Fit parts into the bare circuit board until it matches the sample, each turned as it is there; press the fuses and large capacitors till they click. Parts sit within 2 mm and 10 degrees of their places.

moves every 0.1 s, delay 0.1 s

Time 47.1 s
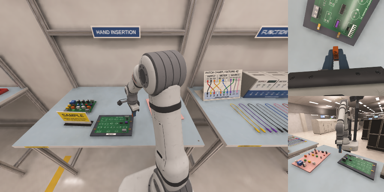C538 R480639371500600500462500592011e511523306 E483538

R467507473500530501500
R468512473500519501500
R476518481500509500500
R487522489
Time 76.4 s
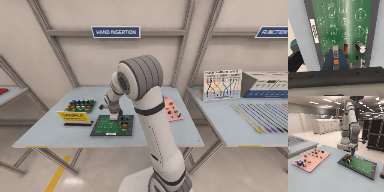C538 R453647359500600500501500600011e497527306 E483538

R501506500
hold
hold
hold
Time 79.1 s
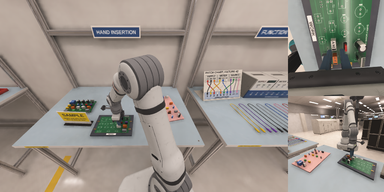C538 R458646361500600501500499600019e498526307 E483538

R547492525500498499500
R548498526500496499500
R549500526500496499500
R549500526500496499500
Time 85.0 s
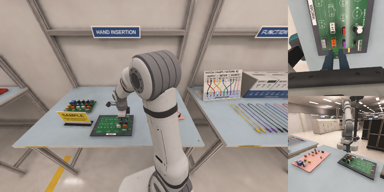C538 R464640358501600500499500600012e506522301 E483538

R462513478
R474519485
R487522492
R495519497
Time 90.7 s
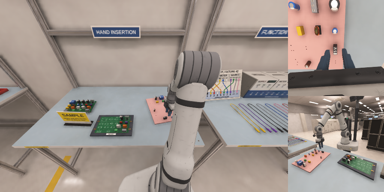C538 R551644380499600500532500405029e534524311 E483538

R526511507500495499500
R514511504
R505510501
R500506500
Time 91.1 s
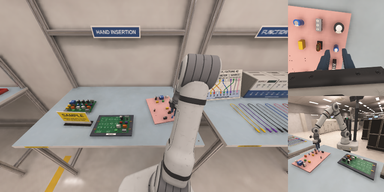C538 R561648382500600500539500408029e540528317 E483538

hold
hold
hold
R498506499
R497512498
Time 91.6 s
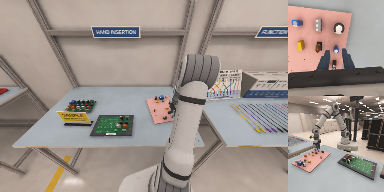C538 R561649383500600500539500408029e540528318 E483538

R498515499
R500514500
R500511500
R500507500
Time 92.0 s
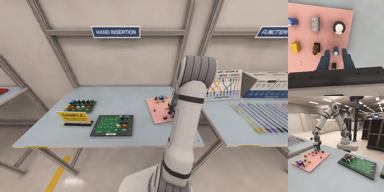C538 R560655382500600500539500408029e541530321 E483538

hold
hold
R500500500500500500470
hold
hold
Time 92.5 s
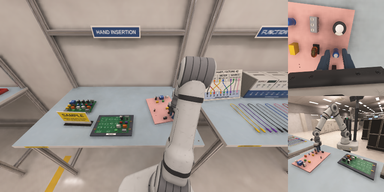C538 R560657382500600500539500408029e541531322 E483538

hold
hold
hold
hold
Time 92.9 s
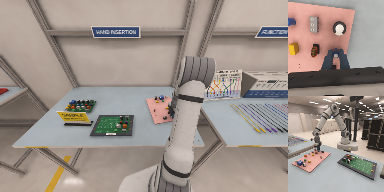C538 R560657382500600500539500408014e541531322 E483538

hold
R500495500
R499487500
R494473499
R486463498
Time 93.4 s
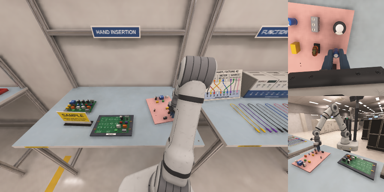C538 R560654382500600500539500408014e541530320 E483538

R471465496500505500500
R458474494500511501500
R451486493500523501500
R450494493500534501500
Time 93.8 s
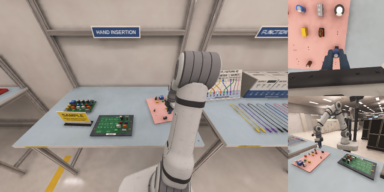C538 R548641381501600500531500405014e534524310 E483538

R454498494500540501500
R459500494500542501500
R462500495500543501500
R462500495500543501500
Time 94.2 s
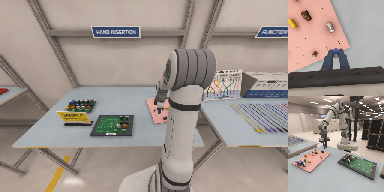C538 R526639378501600501468501405014e525522306 E483538

R462500495499543501500
R463500495500543501500
R463500495500543501500
R463500494500543501500
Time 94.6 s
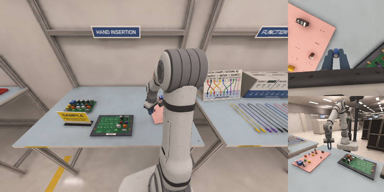C538 R512639376501600500422501437014e521522305 E483538

R463500495500543501500
R463500495500543501500
R463500495500543501500
R463500495500543501500
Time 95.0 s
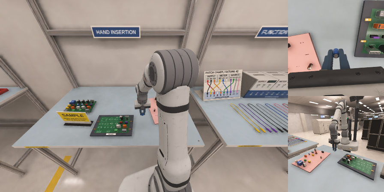C538 R496639374500600500400501497014e516522305 E483538

R463500495500543501500
R463500494500543501500
R463500494500543501500
R461500495500543501500
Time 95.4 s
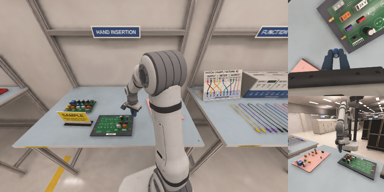C538 R478639371501600501423500564014e509523306 E483538

R456501494499541501500
R452502494500538501500
R451507493500528500500
R454512493500516501500
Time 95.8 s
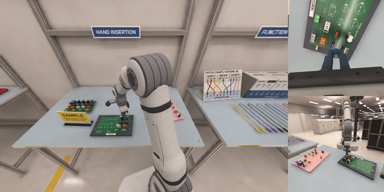C538 R461639369500600500466500594014e502526307 E483538

R467519495500507501500
R482523498
R493519499
R498513500
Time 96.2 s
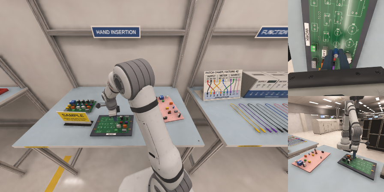C538 R447647367500600500480500598014e492531312 E483538

R500506499
hold
R501500500
hold
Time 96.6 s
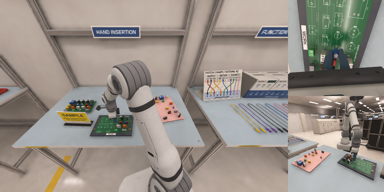C538 R446651367500600500480500598014e491532313 E483538

hold
hold
R499503500500501500500
R499507500500502500500
R499508500500502500500
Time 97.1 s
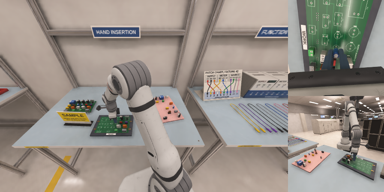C538 R446651367500600500481500598014e491532314 E483538

R500508500
R500507500
R500507500
hold
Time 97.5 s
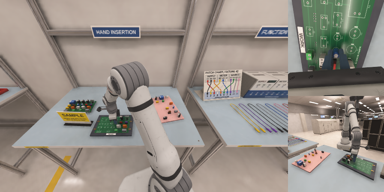C538 R446655367500600500483500598014e489533315 E483538

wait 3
R500501500500500500510
R500501500500500500509
hold
hold
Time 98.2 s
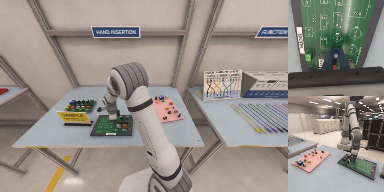C538 R446655367500600500483500598014e489534316 E483538

hold
hold
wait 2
R500488500
R503475502
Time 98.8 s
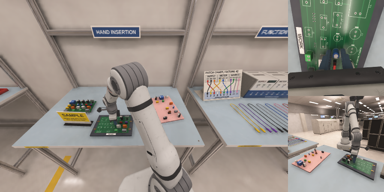C538 R446655367500600500483500598023e490533315 E483538

R515470512
R528474525500499500516
R537483534
R541492536500498500500
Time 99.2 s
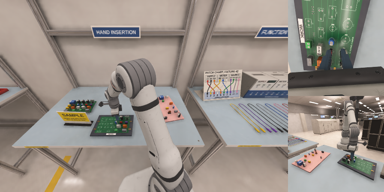C538 R452645372500600500482500598027e495530313 E483538

R542497537500497499500
R542499538500496499500
R542500538500496500500
R543500537500496500500
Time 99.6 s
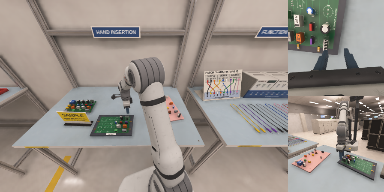C538 R472642390500600500477500597039e505532322 E483538

R543500537501496499500
R542501537501496499500
R542501537500496499500
R543500537500496500500
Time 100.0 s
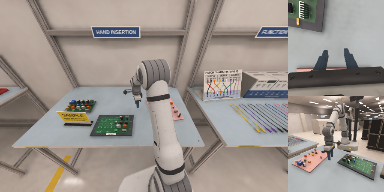C538 R488642404500600500472500596039e510535329 E483538

R543500538501496500500
R542500537501496499500
R542500537500496499500
R542500537500496500500
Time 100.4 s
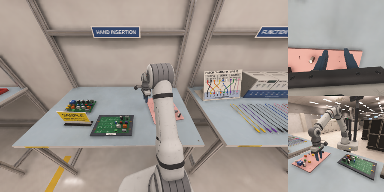C538 R507642421500600500466500594039e517542339 E483538

R541501536501497500500
R538503533501498500500
R531505528
R524507521
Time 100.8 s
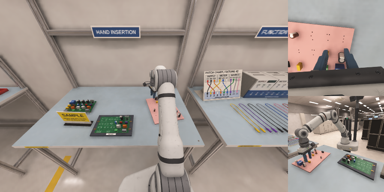C538 R526643438499600500462500592039e527556352 E483538

R514508512
R505509504
R500506500
R500502500
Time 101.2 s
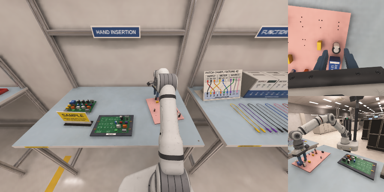C538 R531646442500600500462500592039e529559354 E483538

hold
hold
R500506500
R501512501
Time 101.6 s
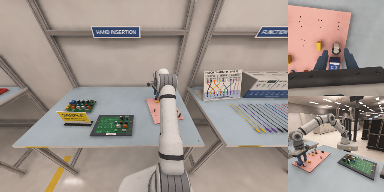C538 R531647442500600500462500592039e529560355 E483538

R501515501
R501514500
R500511499
R500508499
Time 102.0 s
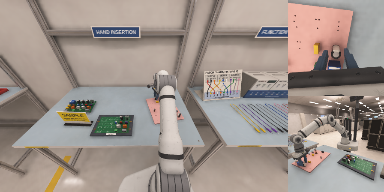C538 R531653443500600500462500592039e529562356 E483538

hold
hold
R500499500500500500461
hold
hold
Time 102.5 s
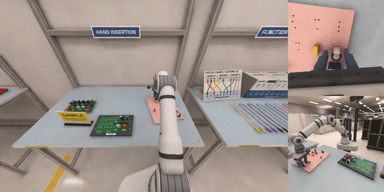C538 R531655442500600500462500592039e529563357 E483538

hold
hold
hold
hold
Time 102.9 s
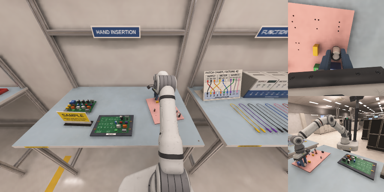C538 R531655442500600500462500592023e529563357 E483538

hold
R500495500
R499488500
R496474497
R490464492
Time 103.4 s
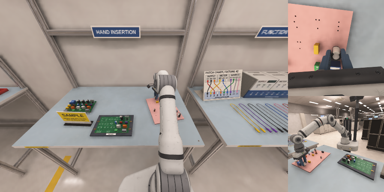C538 R531651442500600500462500592023e529562356 E483538

R478465483
R466473475
R459484470500502500500
R457492468499503500500
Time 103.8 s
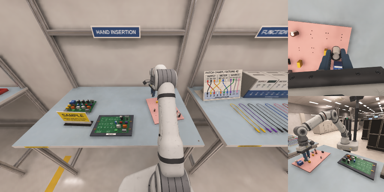C538 R520638434500600501462499592023e524551348 E483538

R456497467499503500500
R456499467500503500500
R456500467500504500500
R457500467500504501500
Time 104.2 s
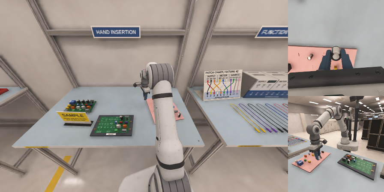C538 R501637420501600501467500594023e516542338 E483538

R456500467499504501500
R456499467499504500500
R456499467500504500500
R457499467500504501500
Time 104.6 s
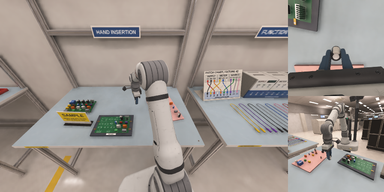C538 R482637406501600500473500596023e508536329 E483538

R457499467500504501500
R456500468499504500500
R456501467499503500500
R457502467500503501500
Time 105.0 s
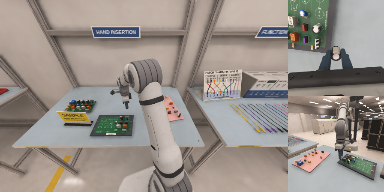C538 R463637392501600500478500598023e501533322 E483538

R460507469500502501500
R464512473
R475519481
R486522489
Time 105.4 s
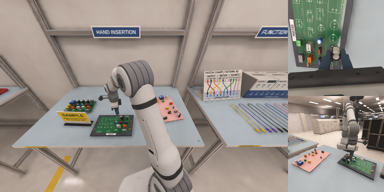C538 R447641379500600500480500598023e494533317 E483538

R494519496
R499513499
R501506500
hold
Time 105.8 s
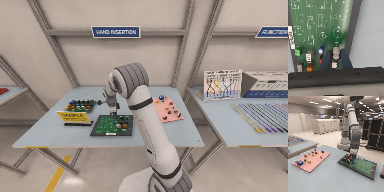C538 R444649377500600500481500598023e490535319 E483538

hold
R500504500
R500508500
R500509500
R500507500
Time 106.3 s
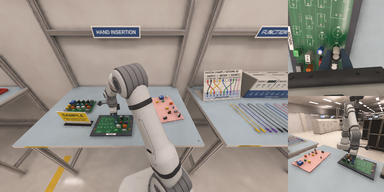C538 R444651377500600500481500598023e489536319 E483538

R500507500
R500508500
R500507500
hold
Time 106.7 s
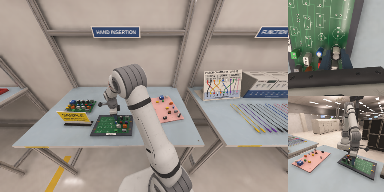C538 R444653378500600500481500598023e488537321 E483538

hold
R500506500
R500508500
R500508500
R500508500
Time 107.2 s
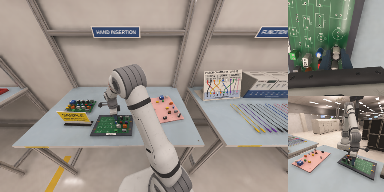C538 R444654378500600500481500598023e488537321 E483538

hold
hold
R500504500
R500500500
R500499500
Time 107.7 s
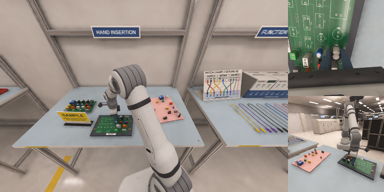C538 R444654377500600500481500598023e488537321 E483538

hold
hold
R500499500500500500510
R500499500500500500509
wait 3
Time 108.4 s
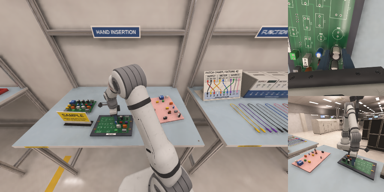C538 R444654377500600500481500598032e488537321 E483538

hold
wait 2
R500488500
R503476502
R518474511
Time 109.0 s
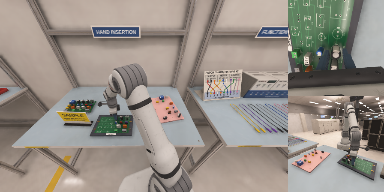C538 R444650377500600500481500598032e489537320 E483538

R535481521500500500495
R544489527
R547495528
R548498529
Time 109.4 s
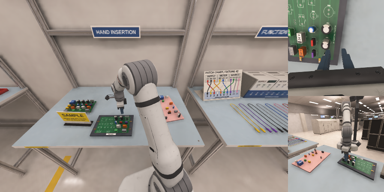C538 R459643387499600500481500598027e497533320 E483538

R548499529
R548500529
R548500529
R548500529
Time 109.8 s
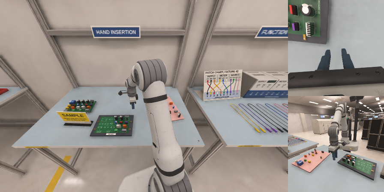C538 R480643399499600500481500598027e505534325 E483538

R548500530
R548500529
R548501529
R548500529
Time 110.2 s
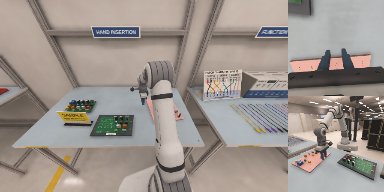C538 R501643412499600500481500598027e514537333 E483538

R548500529
R548500529
R548500529
R548500529
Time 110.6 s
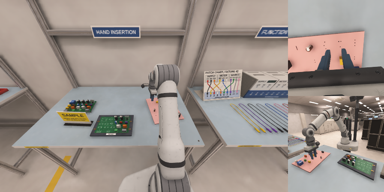C538 R522643425499600499481500598027e523543341 E483538

R548500529
R548501529
R548501529
R546502528
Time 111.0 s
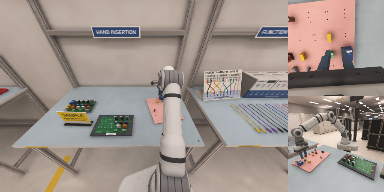C538 R545643439499600499481500598027e535556352 E483538

R542504525
R534508520
R526511515
R514512509
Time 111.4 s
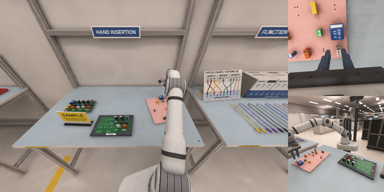C538 R559645447499600499481500598027e542567358 E483538

R505511503
R500506500
hold
hold
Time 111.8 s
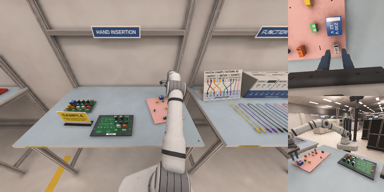C538 R562649449500600500481500598027e544572360 E483538

hold
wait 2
R500506500
R499512500500501500500
R499515500
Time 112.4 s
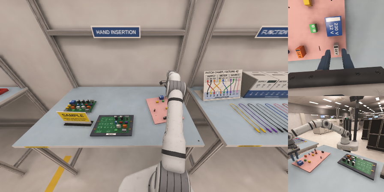C538 R562651449500600500481500598027e544573361 E483538

R500513501
R500509500
R500506500
R500503500
